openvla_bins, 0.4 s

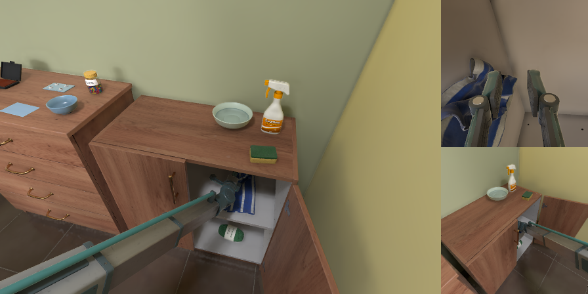R 77 137 1142, 26 -38 89, 29 -84 -45, 28. Base. Camera 1360, 3 -76 -65

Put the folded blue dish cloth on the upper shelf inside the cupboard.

140 128 130 133 101 206 90 128 128 128
